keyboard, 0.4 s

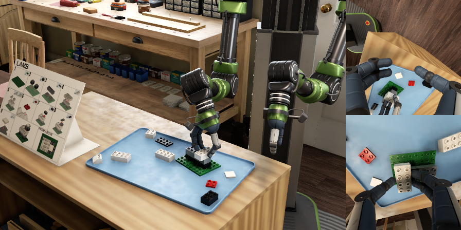R 102 755 1296, -4 100 3, -62 -5 78, 31, tips 0 -24 144, 12 25 146, -12 25 146. L 307 693 1197, 0 100 0, -30 0 -95, 42, tips 0 30 130, 12 -29 131, -12 -29 131. Base. Camera 827, 0 43 90, 100 1 0

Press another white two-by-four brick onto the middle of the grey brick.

R> a32 r29 w15 q3 z21 thumb 0 -14 1 index 0 12 0 middle 0 12 0
